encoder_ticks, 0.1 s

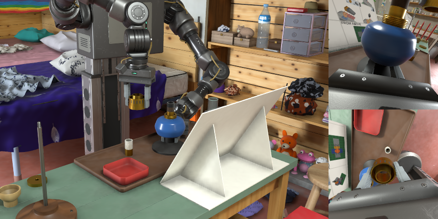R joints 115 23 -128 99 -59 19 -143, 547 -221 192, 0 0 -100, -81 -59 0, 57. L joints 47 14 -104 83 37 -19 -127, 563 -95 42, 70 -71 -14, -71 -70 0, 36. Torso joints 715. Camera 1628 -883 592, -77 55 -32, 58 82 2
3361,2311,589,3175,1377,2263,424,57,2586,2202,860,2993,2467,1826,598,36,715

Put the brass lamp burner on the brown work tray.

3339,2387,595,3193,1346,2223,408,47,2590,2205,860,2999,2456,1818,604,22,716
